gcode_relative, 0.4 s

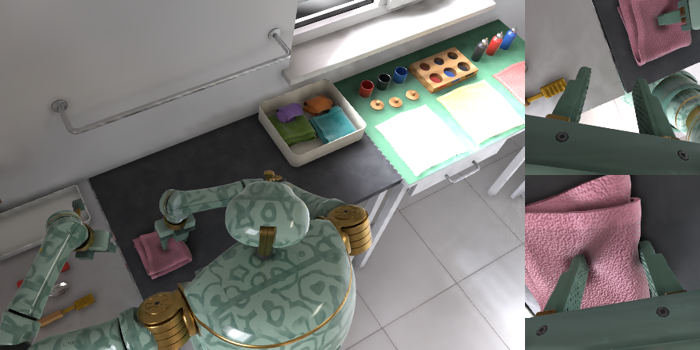R 414 103 20, -1 12 -99, -1 -99 -12, 54. L 390 302 207, 14 -27 -95, -54 -83 15, 45. Base. Camera -289 285 1451, 46 -32 -83, -49 -87 6

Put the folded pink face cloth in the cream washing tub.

T1 G91 G1 X0.5 Y5.1 Z-0.7 A-0.1 B-0.2 C-0.1 S43.4
